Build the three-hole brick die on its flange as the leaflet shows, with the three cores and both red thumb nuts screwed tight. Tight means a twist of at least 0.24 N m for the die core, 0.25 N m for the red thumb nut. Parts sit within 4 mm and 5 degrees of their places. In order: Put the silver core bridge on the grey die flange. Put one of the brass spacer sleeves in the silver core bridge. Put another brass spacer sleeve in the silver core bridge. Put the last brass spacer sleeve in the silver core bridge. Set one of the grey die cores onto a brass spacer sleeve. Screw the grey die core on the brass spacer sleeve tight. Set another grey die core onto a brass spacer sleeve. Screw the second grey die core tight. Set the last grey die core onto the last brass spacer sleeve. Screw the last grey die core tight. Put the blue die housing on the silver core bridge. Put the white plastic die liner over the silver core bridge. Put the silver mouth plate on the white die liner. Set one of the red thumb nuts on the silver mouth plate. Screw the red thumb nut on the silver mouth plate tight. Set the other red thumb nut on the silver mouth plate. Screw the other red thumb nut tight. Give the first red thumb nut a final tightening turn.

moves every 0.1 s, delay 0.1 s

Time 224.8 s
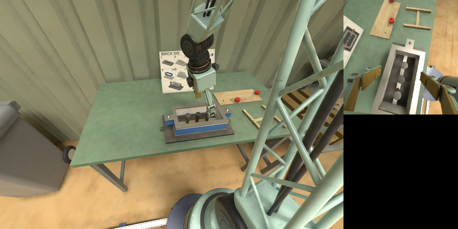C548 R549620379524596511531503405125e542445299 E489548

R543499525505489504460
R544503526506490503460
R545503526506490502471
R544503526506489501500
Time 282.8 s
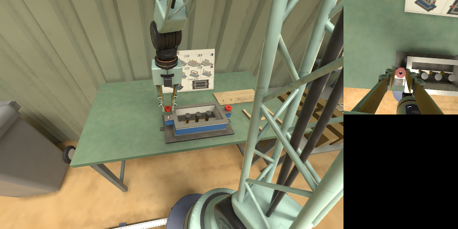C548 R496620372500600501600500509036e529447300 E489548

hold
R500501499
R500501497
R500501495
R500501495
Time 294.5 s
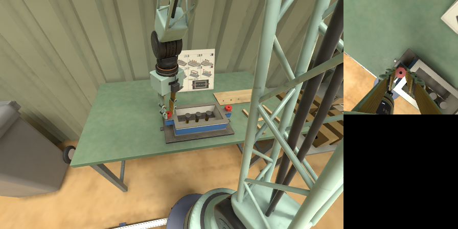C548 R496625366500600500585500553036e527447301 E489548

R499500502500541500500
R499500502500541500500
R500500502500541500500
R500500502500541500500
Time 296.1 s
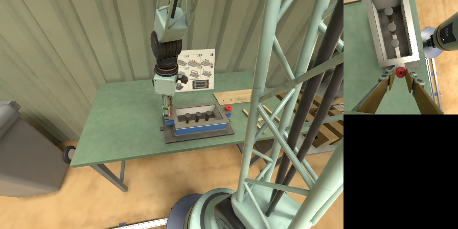C548 R496626366500600500467500406036e527447301 E489548

R500500501500541500500
R500500501500540500500
R500500501500528500500
R500500501500512500500
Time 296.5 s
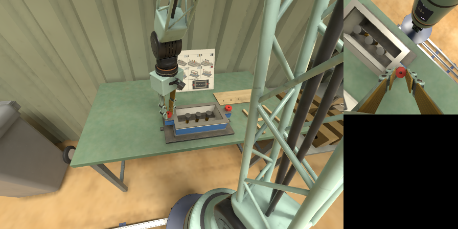C548 R496626366500600500423500436036e527447302 E489548

hold
hold
R500500501500499500514
hold
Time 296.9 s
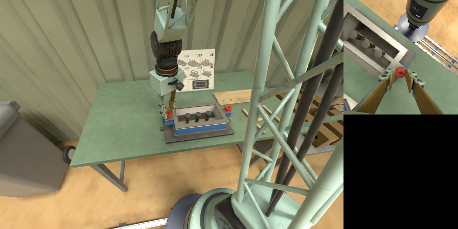C548 R496626366500600500422500438036e527447302 E489548

hold
R500500500500496500500
R500500499500482500500
R500500499500466500500
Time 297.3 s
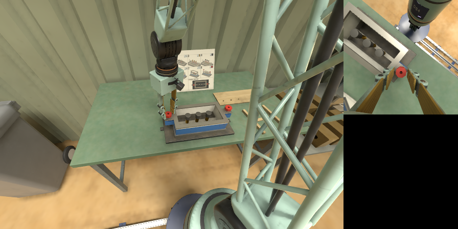C548 R496626367500600500429500430050e527447302 E489548

R500500500500459500500
R500500500500459500500
R500500500500459500500
R500500500500459500500
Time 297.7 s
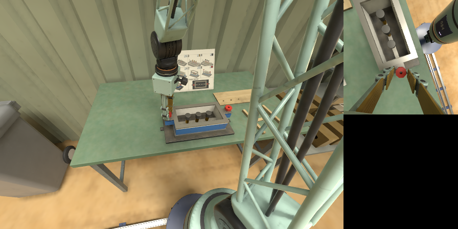C548 R496626366500600500483500401050e527447301 E489548

R500500500500459500500
R500500500500459500500
R500500500500459500500
R500500500500459500500
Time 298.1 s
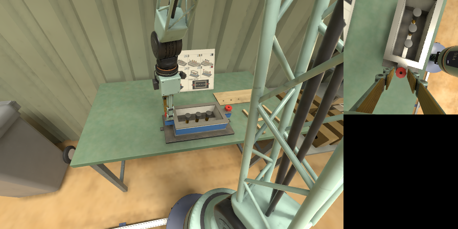C548 R496626366500600500543500410050e527447301 E489548

R500500500500459500500
R500500500500459500500
R500500501500459500500
R500500500500459500500
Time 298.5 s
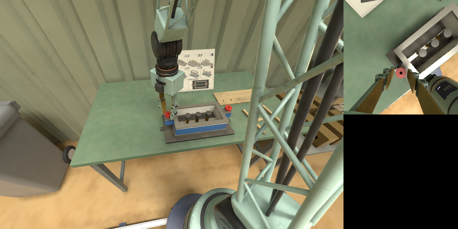C548 R496626367500600500587500451050e527447302 E489548

R500500500500459500500
R500500500500459500500
R500500500500460500500
R500500500500460500500
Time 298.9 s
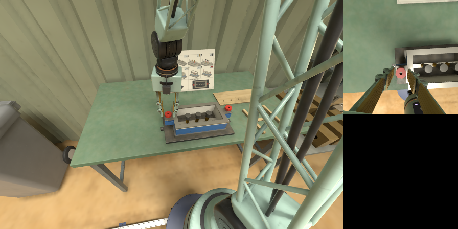C548 R496626366499600500599501510050e527447302 E489548

R500500500500459500500
R500501500500459500500
R500500500500459500500
R501500500500459500500
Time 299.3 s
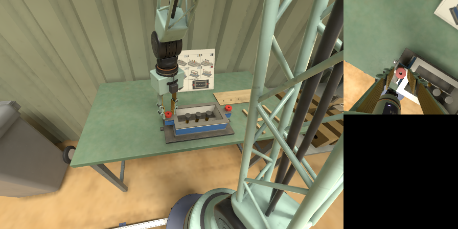C548 R496626366500600499575501566050e527447302 E489548

R500500500501459500500
R500500500501459500500
R500500500500459500500
R500500500500459500500
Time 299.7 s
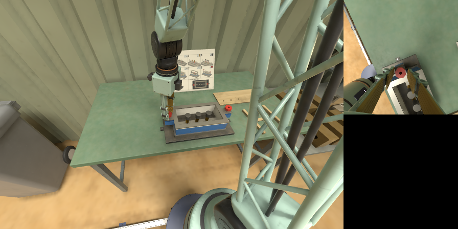C548 R496626367500600500523500597050e527447302 E489548

R500500500500460500500
R500499499500460500500
R500500500500459500500
R500500500500459500500
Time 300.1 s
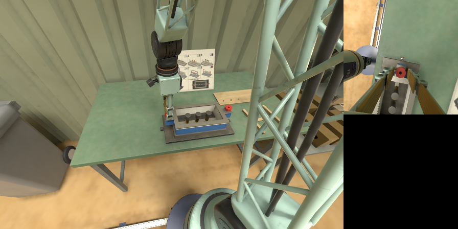C548 R496626366500600500463500593050e527447302 E489548

R500500500500459500500
R500500500500459500500
R500500500500459500500
R500500500500460500500
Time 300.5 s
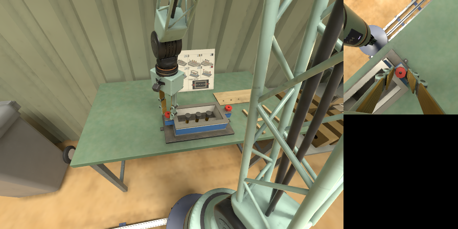C548 R496626366500600500416500554050e527447302 E489548

R500500500500459500500
R500500500501467500500
R500500500501483500500
R500500500500495500475
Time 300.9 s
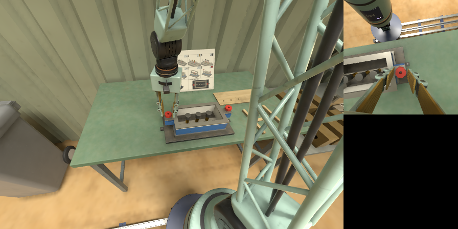C548 R496626366500600500401500511050e527447301 E489548

hold
R500500500500501500500
R500500500500502500500
R500500500500509500500
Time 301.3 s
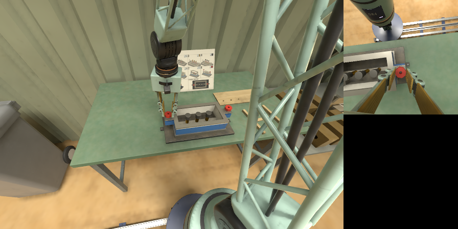C548 R496626366500600500401500512036e527447302 E489548

R500500500500524500500
R500500500500536500500
R500500500500541500500
R500500500500541500500
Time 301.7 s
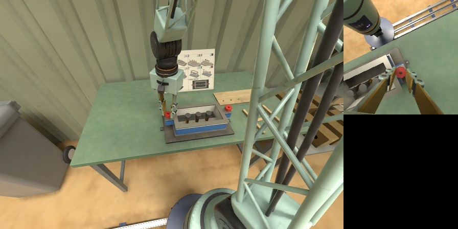C548 R496626366500600500416500555036e527447302 E489548

R499500500500541500500
R499500500500541500500
R499500501500540500500
R499500501500541501500
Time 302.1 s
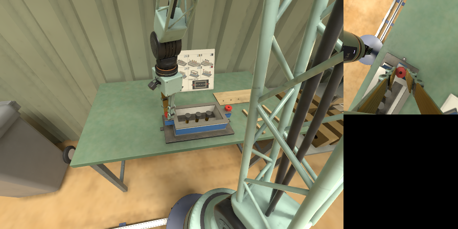C548 R496626366501600500463500593036e527447302 E489548

R499500501500541500500
R499500501500541500500
R499500501500541501500
R499501501500541501500
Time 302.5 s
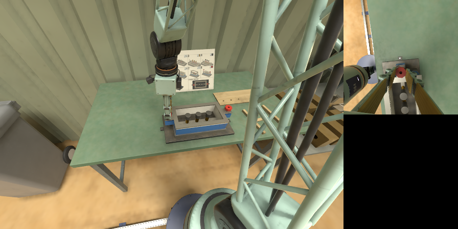C548 R496626366500600499523500597036e527447302 E489548

R499501501500541500500
R499501501500541500500
R499501501501541500500
R499501501501541500500
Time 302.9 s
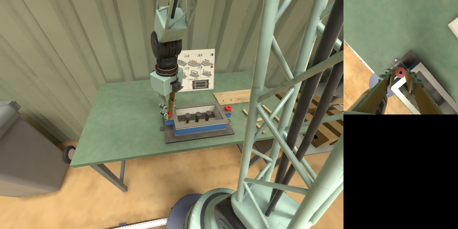C548 R496626366500600499575500566036e527447302 E489548

R499501502501541500500
R499501502501541500500
R499501502501541500500
R500501502501541500500
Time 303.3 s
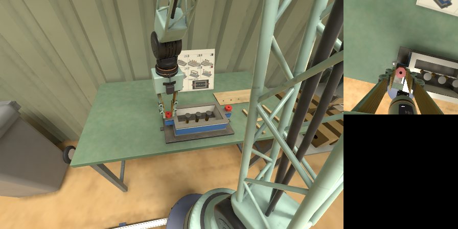C548 R496626366500600499599500510036e527447302 E489548

R500501502501541500500
R500501502501541500500
R500501502501541500500
R500501502501540500500
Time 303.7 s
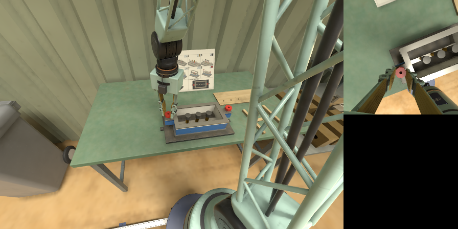C548 R496626366500600500587500451036e527447302 E489548

R500501502501541500500
R500501502501541500500
R500501502500541500500
R500501501500541500500
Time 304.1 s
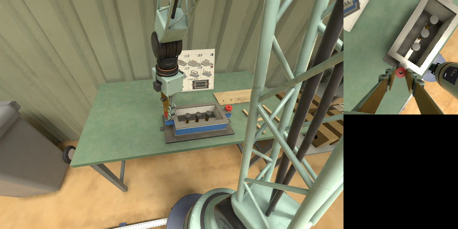C548 R496626366499600500543500410036e527447302 E489548

R500501501500541499500
R500501501500541499500
R501501501500541500500
R501501501500541500500
